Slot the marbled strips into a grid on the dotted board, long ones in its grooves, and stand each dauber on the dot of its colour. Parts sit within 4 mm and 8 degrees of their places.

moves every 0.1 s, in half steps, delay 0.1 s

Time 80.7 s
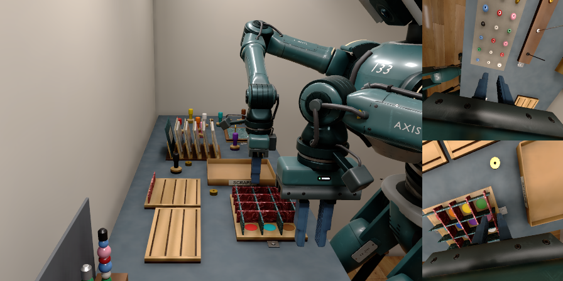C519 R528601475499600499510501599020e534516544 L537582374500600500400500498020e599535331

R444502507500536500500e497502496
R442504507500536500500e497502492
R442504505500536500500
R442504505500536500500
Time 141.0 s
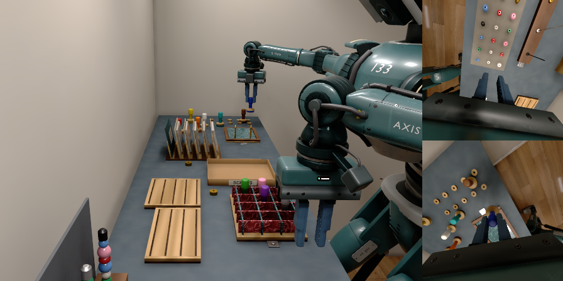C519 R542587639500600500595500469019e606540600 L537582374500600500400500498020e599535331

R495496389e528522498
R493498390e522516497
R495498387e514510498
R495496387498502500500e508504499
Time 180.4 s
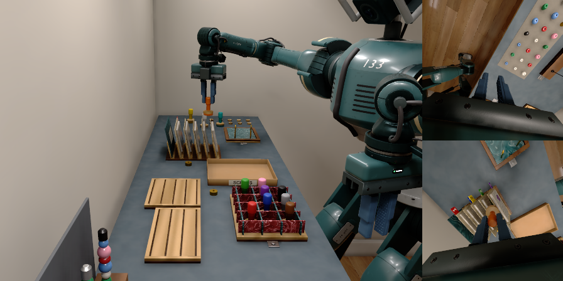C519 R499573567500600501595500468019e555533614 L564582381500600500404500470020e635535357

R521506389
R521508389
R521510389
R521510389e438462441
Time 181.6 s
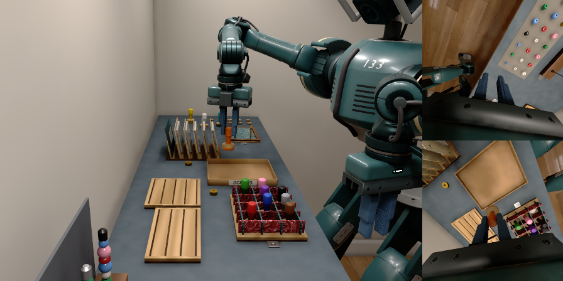C519 R514578495501600501595499468019e518514569 L564582381500600500404500470020e635535357

R523510391
R521514391
R521518391
R520524396
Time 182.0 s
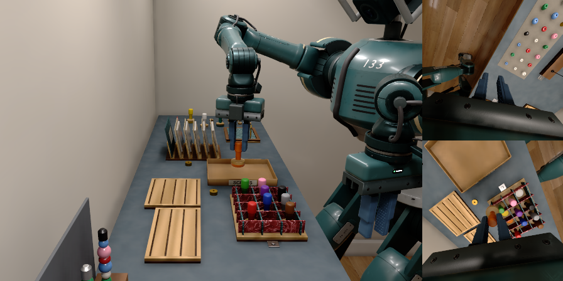C519 R519581471501600501595499468019e514513545 L564582381500600500404500470020e635535357

R517534404
R516544419e511522417
R510544448
R504538477
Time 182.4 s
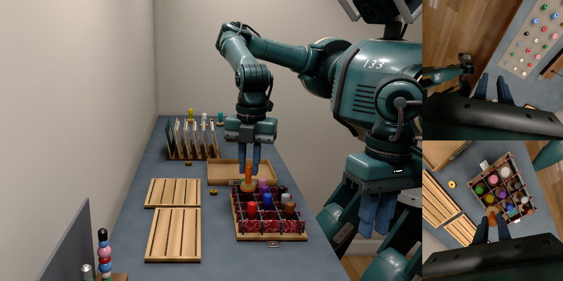C519 R523588450501600501595499468019e515518523 L564582381500600500404500470020e635535357

R499522496
hold
hold
hold
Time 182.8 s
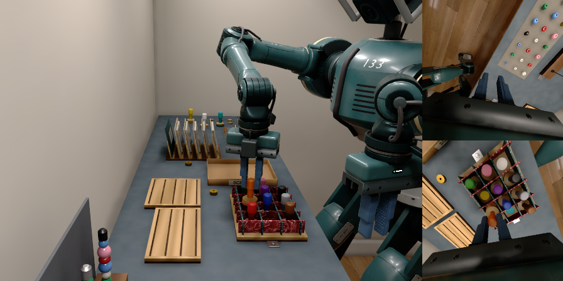C519 R523593447501600500595499468019e516520520 L564582381500600500404500470020e635535357

R498508500
R498518498502500500500
R500528498
R500534500
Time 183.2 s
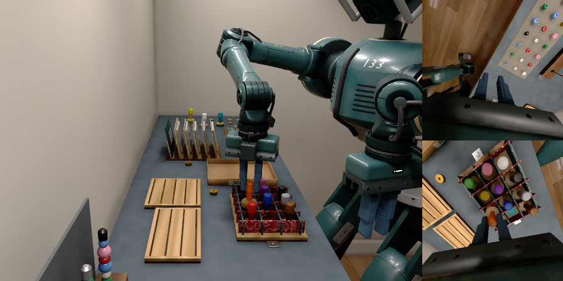C519 R523595447501600501595499468019e516521519 L564582381500600500404500470020e635535357

R500532500
R500526500
R502520500
R500512500
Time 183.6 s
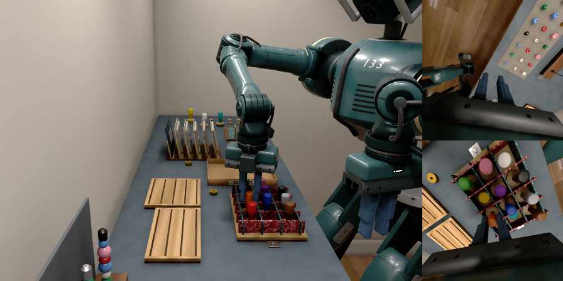C519 R523602447501600501595499468019e515525518 L564582381500600500404500470020e635535357

R500506500
hold
hold
R500504500500500500513
hold
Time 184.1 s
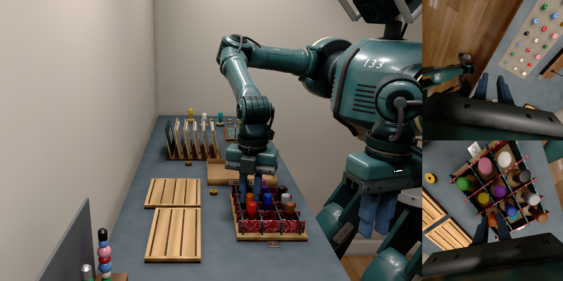C519 R523603447501600501595499468019e515526518 L564582382500600500404500470020e635535357

hold
hold
hold
hold
R498466502
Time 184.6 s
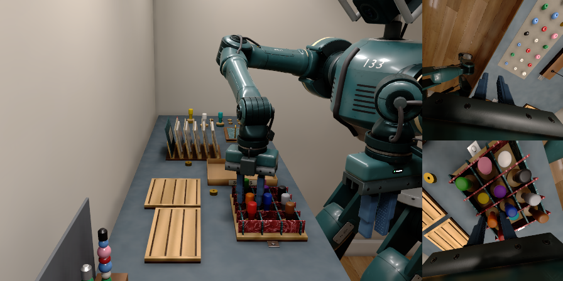C519 R523603447501600501595499468032e515526518 L564582381500600500404500470020e635535357

R497436509
R493438544
R487464583
R484480602
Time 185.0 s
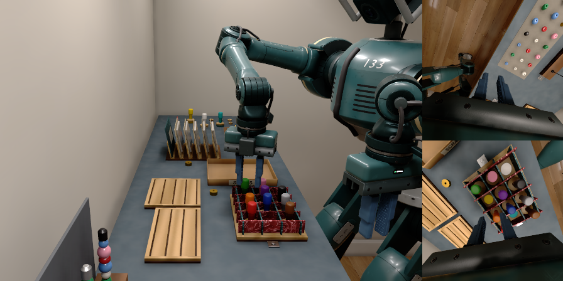C519 R522592457501600501595500468032e514519529 L564582381500600500404500470020e635535357

R484488606
R484492606
R483492608e509488606
R484492608e516490605
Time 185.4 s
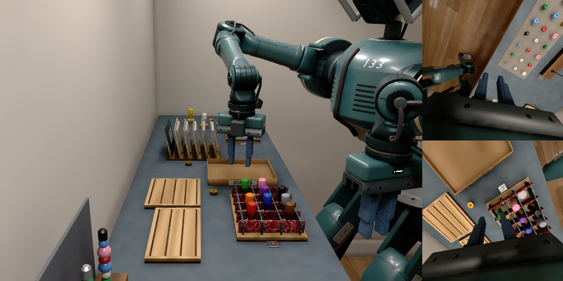C519 R518590480501600500595500468032e514516552 L564582381500600500404500470020e635535357

R484492606e523498606
R484492606e531502605
R484492606
R482492606
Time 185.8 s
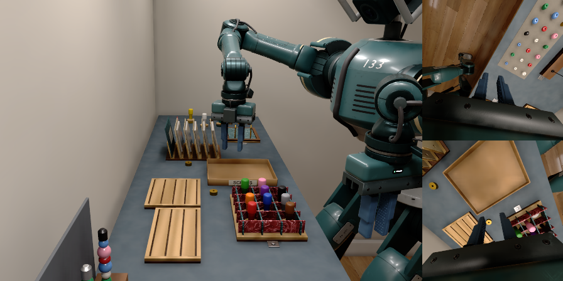C519 R515588500501600500595499468032e518516570 L564582381500600500404500470020e635535357

R484492606
R484492606
R484492608
R484492608
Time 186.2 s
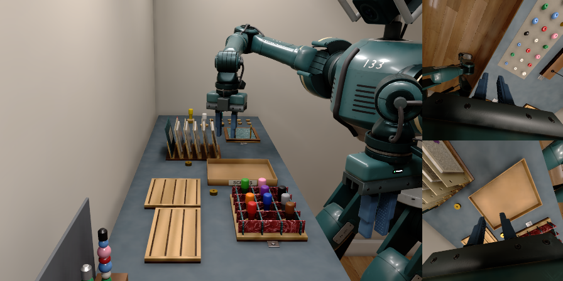C519 R511586526501600500595499468032e534523597 L564582381500600500404500470020e635535357

R484492608e574528569
R482492606
R482492606
R484492606
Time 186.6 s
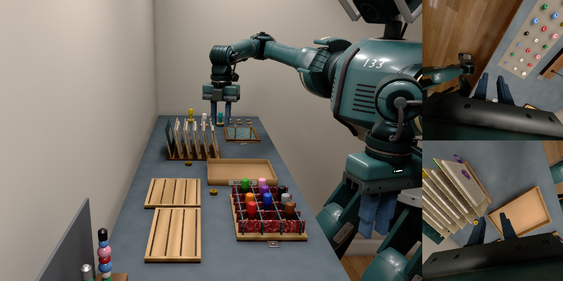C519 R508584546501600500595499468032e546528608 L564582381500600500404500470020e635535357

R484490608
R484490606
R482492604
R482492606
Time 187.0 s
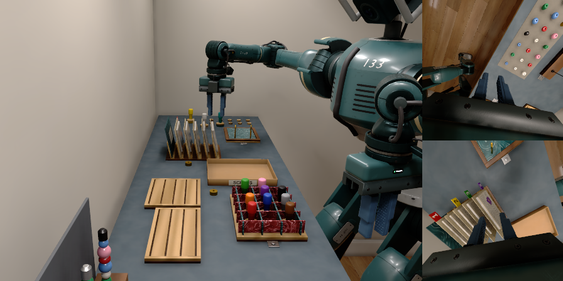C519 R505583569500600500595500468032e561537616 L564582381500600500404500470020e635535357

R484494606
R484496606e529524506
R484498606e519520503
R482498606e512512502
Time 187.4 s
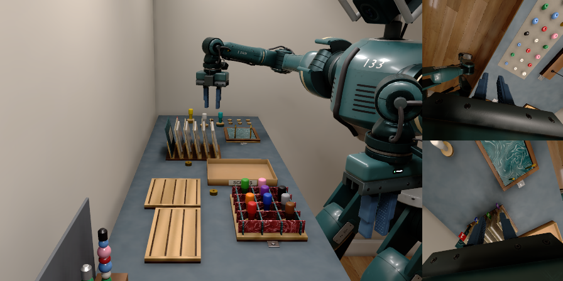C519 R501582592500600500595500468032e569542618 L564582381500600500404500470020e635535357

R484502606e506506501
R484506606
R484510604500500500500
R482518604
